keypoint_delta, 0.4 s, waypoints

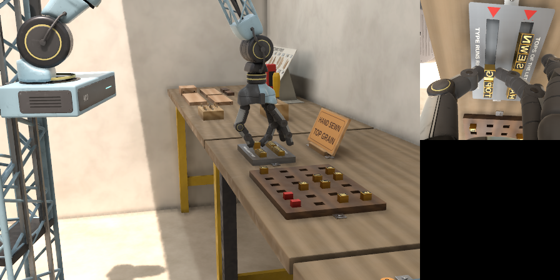R 133 364 1506, 0 100 0, 98 0 19, 15, tips 0 -21 176, 30 95 176, 0 17 178, -30 96 176. Camera 402, -1 23 97, 100 3 0

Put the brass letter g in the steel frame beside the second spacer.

R499504499515500503487500498t500508497i500500499m500488495r500500500
